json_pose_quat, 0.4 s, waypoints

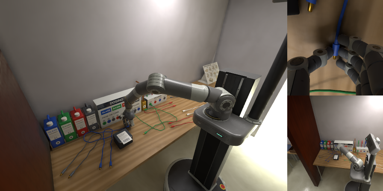R 386 -558 26, 1 -8 -100, 1 -100 8, 9, tips 0 -15 174, 30 14 177, 0 16 178, -30 14 177. Base. Camera 800 276 841, -50 -72 -48, -82 58 -1
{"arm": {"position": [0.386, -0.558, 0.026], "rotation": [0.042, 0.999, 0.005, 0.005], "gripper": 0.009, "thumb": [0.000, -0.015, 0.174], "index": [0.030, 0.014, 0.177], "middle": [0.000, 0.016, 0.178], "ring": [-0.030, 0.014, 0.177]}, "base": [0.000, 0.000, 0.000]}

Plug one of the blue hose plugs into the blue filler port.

{"arm": {"position": [0.375, -0.543, 0.027], "rotation": [0.042, 0.999, 0.016, 0.004], "gripper": 0.004, "index": [0.030, 0.013, 0.177], "middle": [0.000, 0.015, 0.177]}, "base": [0.001, 0.000, 0.000]}
